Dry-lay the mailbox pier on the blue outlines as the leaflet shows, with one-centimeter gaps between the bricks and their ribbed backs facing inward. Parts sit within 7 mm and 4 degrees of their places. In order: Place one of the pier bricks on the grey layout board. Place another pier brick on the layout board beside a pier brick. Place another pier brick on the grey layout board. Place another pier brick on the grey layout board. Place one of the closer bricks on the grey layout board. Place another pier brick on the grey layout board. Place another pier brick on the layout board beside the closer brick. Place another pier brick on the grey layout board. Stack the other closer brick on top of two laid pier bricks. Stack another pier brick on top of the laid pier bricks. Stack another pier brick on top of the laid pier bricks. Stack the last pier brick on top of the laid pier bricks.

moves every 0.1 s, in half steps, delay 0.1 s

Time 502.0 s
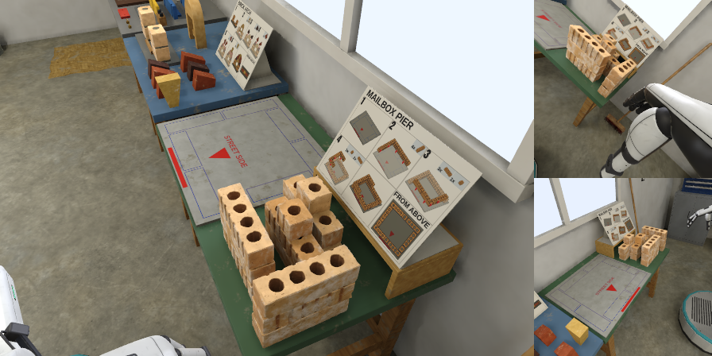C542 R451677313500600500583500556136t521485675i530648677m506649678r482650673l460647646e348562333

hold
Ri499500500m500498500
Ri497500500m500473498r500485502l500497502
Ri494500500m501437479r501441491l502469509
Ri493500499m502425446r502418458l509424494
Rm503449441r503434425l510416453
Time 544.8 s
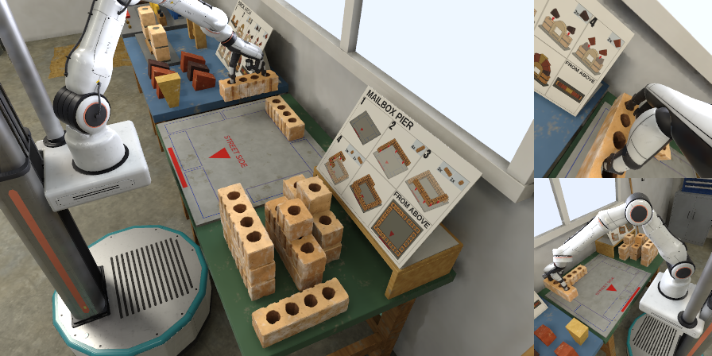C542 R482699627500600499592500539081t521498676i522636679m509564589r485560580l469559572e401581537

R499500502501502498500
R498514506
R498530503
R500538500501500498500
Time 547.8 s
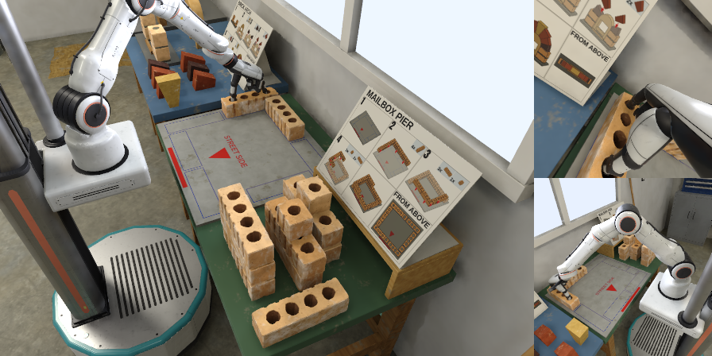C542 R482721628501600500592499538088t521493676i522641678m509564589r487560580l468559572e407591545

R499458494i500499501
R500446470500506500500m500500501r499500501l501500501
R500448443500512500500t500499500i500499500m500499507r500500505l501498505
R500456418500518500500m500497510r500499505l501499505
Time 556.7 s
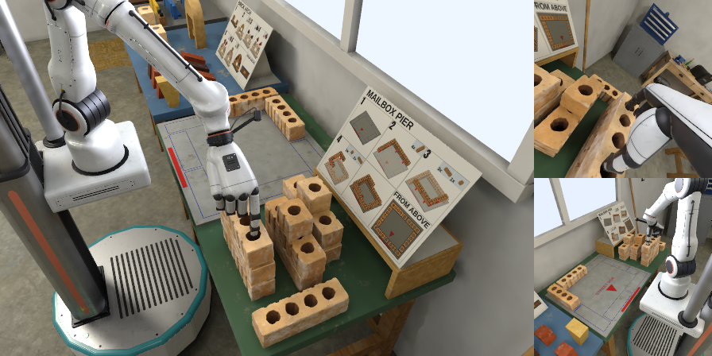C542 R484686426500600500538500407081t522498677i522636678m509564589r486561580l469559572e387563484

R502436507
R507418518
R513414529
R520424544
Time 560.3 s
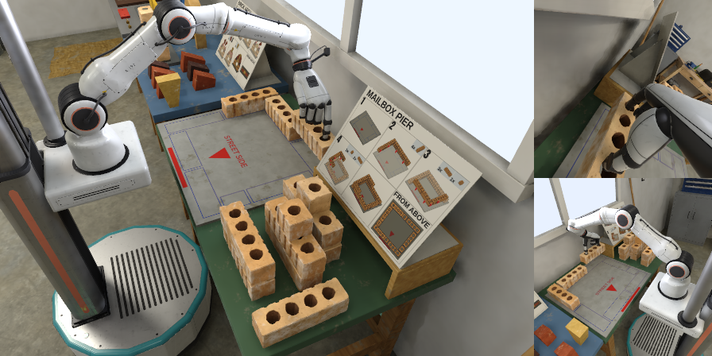C542 R542699539500600500538500408081t522498677i522636678m509564589r486561580l469559572e436602524

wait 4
R498486496
R496486495
hold
hold
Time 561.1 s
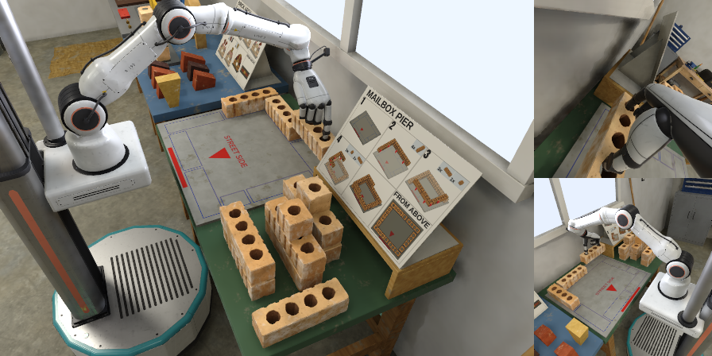C542 R542699538500600500538500408081t522498677i522636678m509564589r486561580l469559572e436602524

hold
R501500498500498500500
R503514500
R500530500
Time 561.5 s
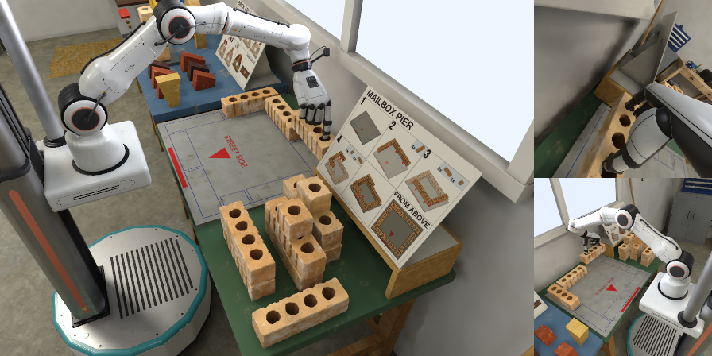C542 R543700538500600500539500408081t522498677i522636678m509564589r486561580l469559572e437603524

R498538499
R498542499
R498544499
R498538499
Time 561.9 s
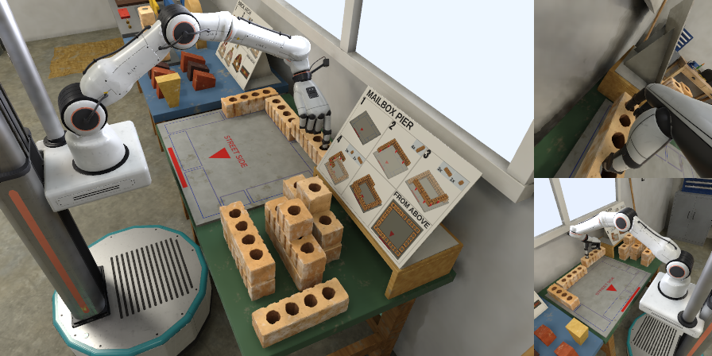C542 R543712539500600500539500408081t522498677i522636678m509564589r486561580l469559572e439608525

R497528498
R497516498
R497508498
R498498499
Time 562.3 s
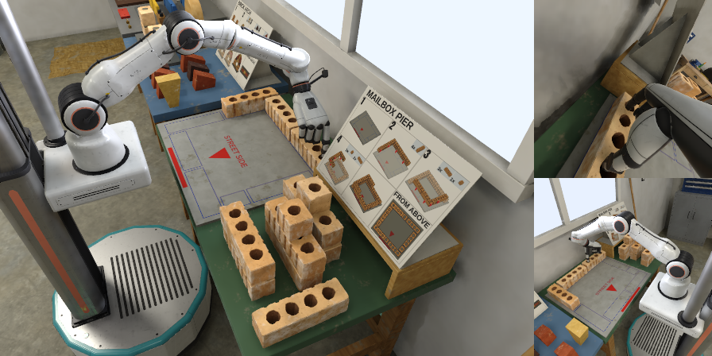C542 R543720538500600500539500408081t522498677i522636678m509564589r486561580l469559572e441611526

R498496499500500500500
hold
hold
hold
R497502498t500514502i500486502
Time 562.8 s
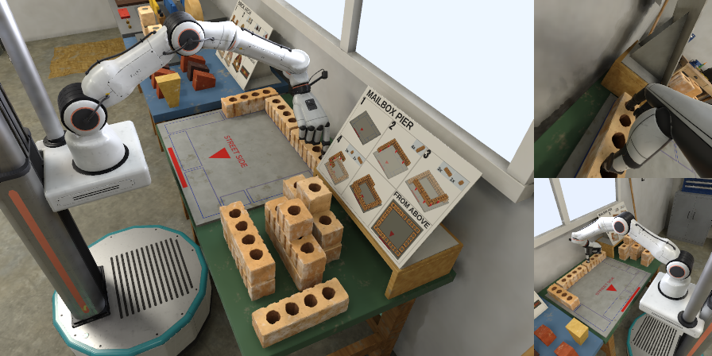C542 R543720538500600500539500408083t522497677i521637679m509564589r486561580l469559572e441612526

R497500498t500501500i500500501
Rt500499500i500501500
Rt500499500i500501500
Rt500499500i500501500
Rt500499500i500501500
Rt500499500i500501500
hold
Rt500499500m500499502r500499501l500499501
R500500500m500499507r500497504l501498505
Rt500499500m500497510r500498504l501498504
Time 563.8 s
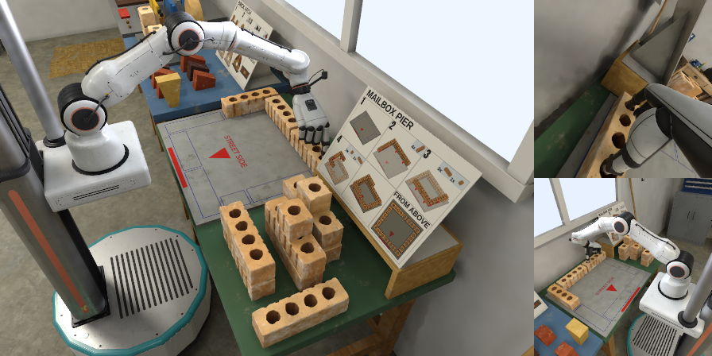C542 R543720538500600500539500408087t522493677i521640678m509564590r486560581l469558573e441612526

Rm500498510r500498509l501498508
Rm500500507
Rr500499506l501499505
R498486499
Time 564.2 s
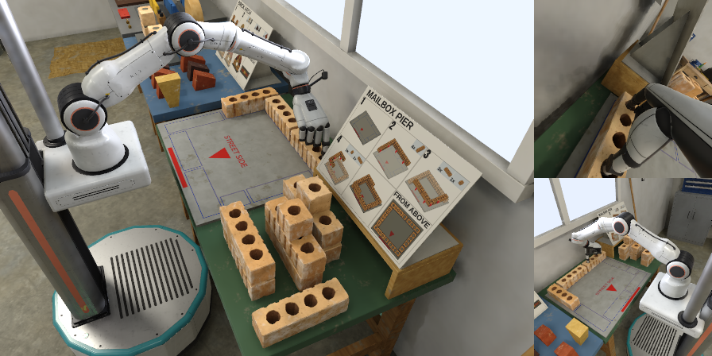C542 R543721538500600500539500408087t522492677i521640678m509562602r486558590l469556582e441612526

R498468499m500500501
R495444494r500500501
R491424486m500500501r500500501l500500501
R480418466499500502500m500500501r500500502
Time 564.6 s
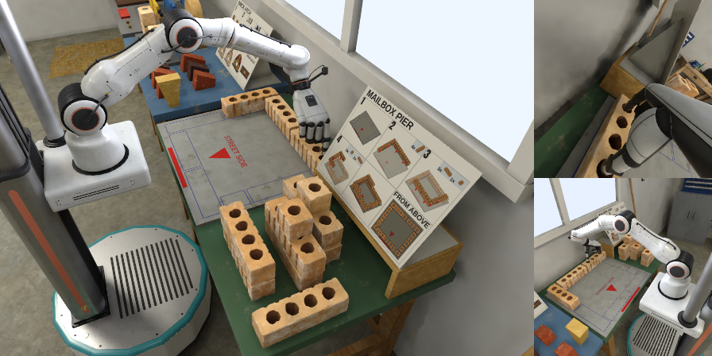C542 R542712538500600500539500408087t522492677i521640678m509562604r486557592l470555583e438605525

R467426441m500500501l500500501
R452444420499500504500m500500501
R444462411498500506500i500501500m500500501
R439474411498500506500
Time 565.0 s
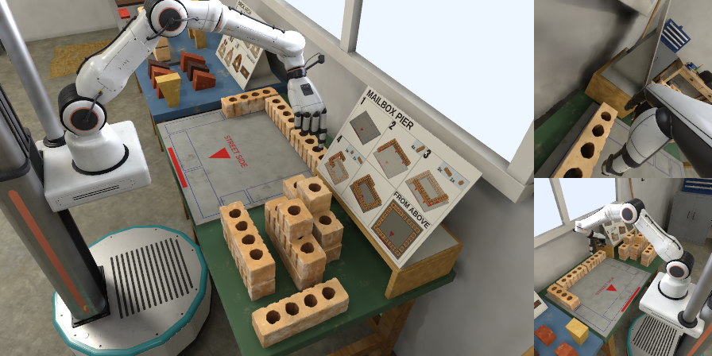C542 R534698524499600499540500408087t522492677i521640678m509562605r486557594l470555584e429589515

R436484411498500506500
R435490410495500506500
R432494410495502506500
R432496410495502506500
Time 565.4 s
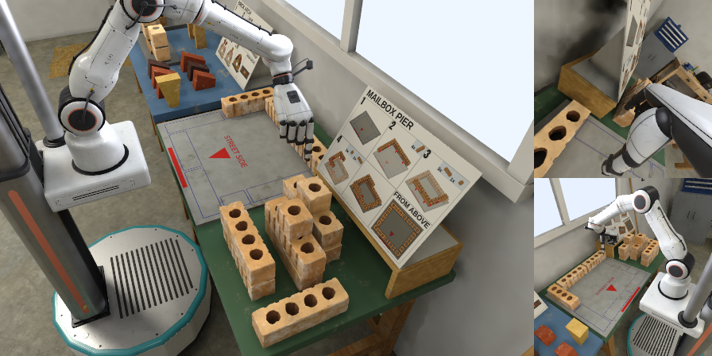C542 R520695504495600498540500408088t522492677i521641678m509562605r486557594l470555584e419578506

R434496411498500506500
R435498410498500506500
R436496408495502506500
R440496406495502506500
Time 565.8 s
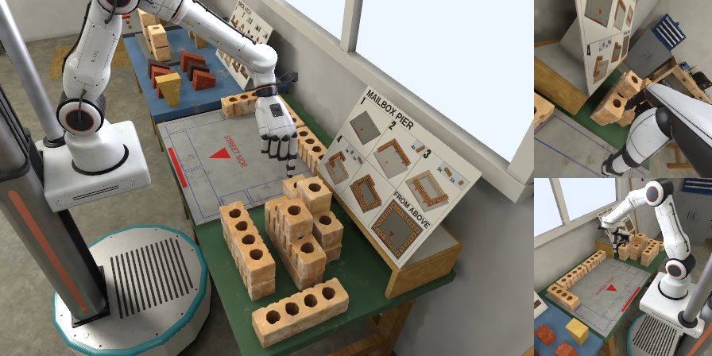C542 R506695485491600497540501408088t522492677i521641678m509562605r486557594l470555584e409571498

R443496406496500505500
R447498404496500505500
R452496400496500505500
R459496400496500505500
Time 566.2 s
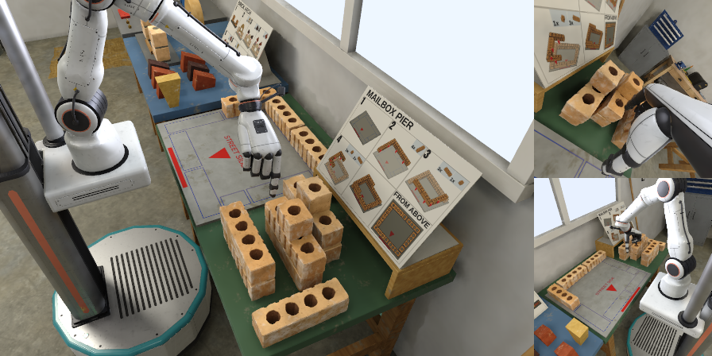C542 R493695463488599496540501408088t522492677i521641678m509562605r486557594l470555584e400567491

R463498396496500505500
R474500401495500504500
R480502406495502504500
R488504419495502504500
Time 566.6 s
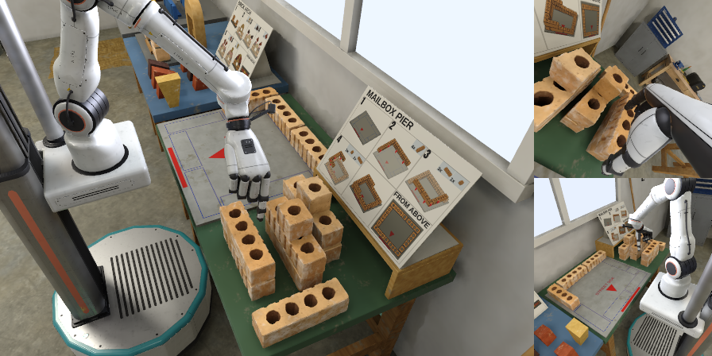C542 R486695441484599494540501408088t522492677i521641678m509562605r486557594l470555584e398566486

R492504430
R496504448496500502500
R500504466
R501506481
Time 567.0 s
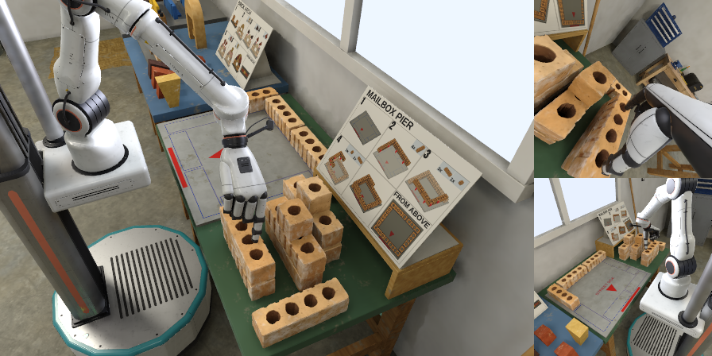C542 R484696427482598493540501408088t522492677i521641678m509562605r486557594l470555584e400567482

R500504490
R501500496
hold
hold
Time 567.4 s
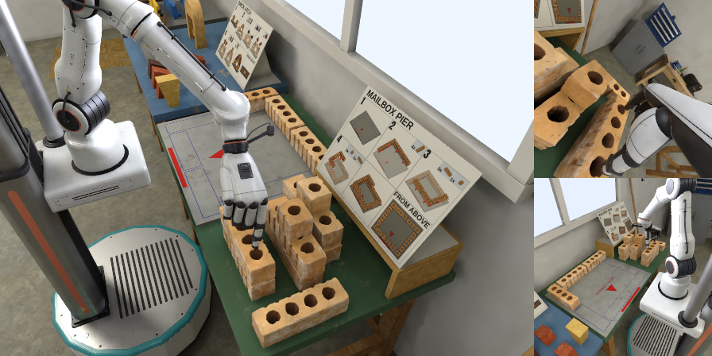C542 R485697425482598492540500408088t522492677i521641678m509562605r486557594l470555584e401568481

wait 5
R499500502
hold
hold
R499498502
hold
R499502502t500503500i500498500
R500518500t500506500i500496500
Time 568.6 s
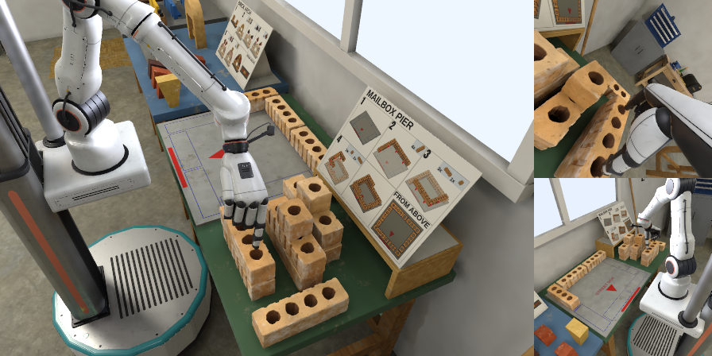C542 R485697425482598492540500408088t522493677i521641678m509562605r486557594l470555584e402568481

R501534498499500502500i500496500
R500534497i500497500
R500526500t500503500i500499500
R497518500t500507501i500495501m500500498r500500498l501501498
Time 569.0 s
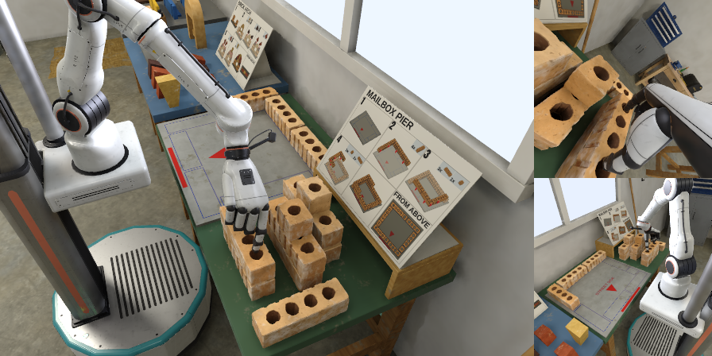C542 R485703424481598492540500408079t522498677i521636678m509562605r486557594l470555584e406570480

R499516502m500499495r500500496l501501496
R498516499t501509501i500492501r500500496
R498516499t501511501i500491501m500500495r500500496l501501496
Rt501512501i500490501m500500495r500500496l501501497
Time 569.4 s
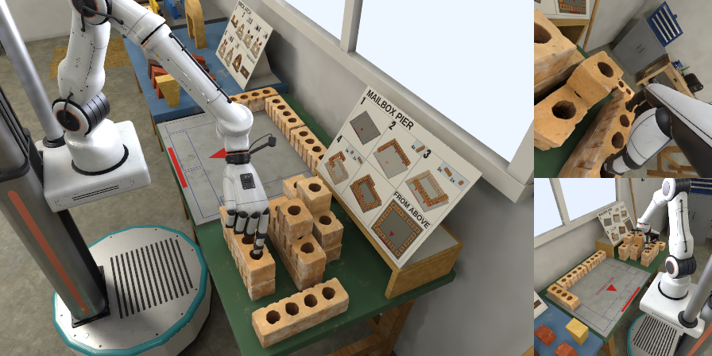C542 R485706425481598492540500408081t521497676i521637678m509561601r486557590l470556580e408571479

R497506500i501491502m500500496r499500496l500501497
R497504500t502511502i501492502m500500496r499501496l500501497
Rt502509501i501494501m500500496r500501496l500501497
Rt502511501i501491501m500501497r500501497
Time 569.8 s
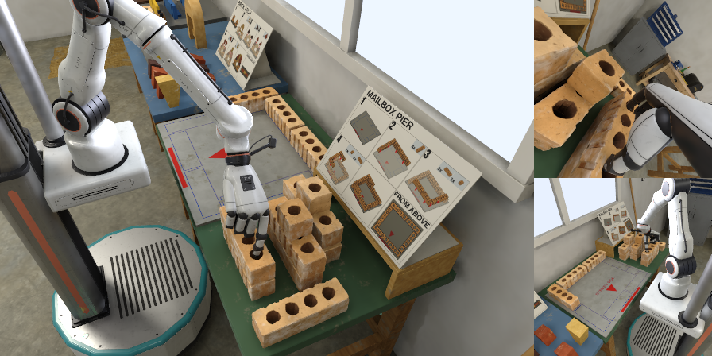C542 R485707425482598492540500408081t521497676i521637678m509562594r486558584l470558576e408571479

Rt502518502i501485502r500502499
Rt502519502i501484502m500501500
Rt502521502i501482502m500501501l500500501
Rt502522501i501481502
Rt502523501i501480502
Rt502524501i501479502
Rt502525501i501478502m500500499l501500499
Rt502526501i501476502r499501499
hold
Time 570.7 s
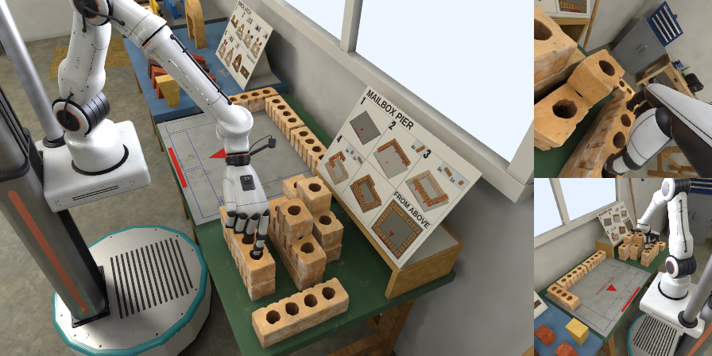C542 R485707425482598492540500408080t521498676i521636678m509563592r485560582l470558575e408571479

Rt502528501i501474502m500500499r500501498
Rt502529501i501473502m500500498l500501499
Rt502530501i501472502
Rt503531501i502471502m500501498r499500498l500501499
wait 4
R497498500
R497492500
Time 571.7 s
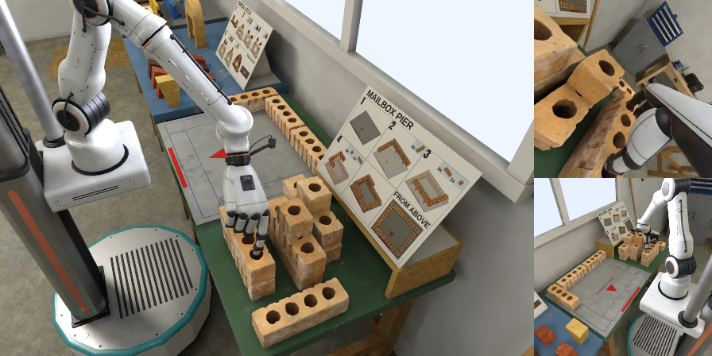C542 R485707425481598492540500408081t522498676i521636678m509564590r485560580l469559573e408571480

R498486499
R500480500
R500468503t500531500m500500499r500501499l500500499
R498458509500502500500
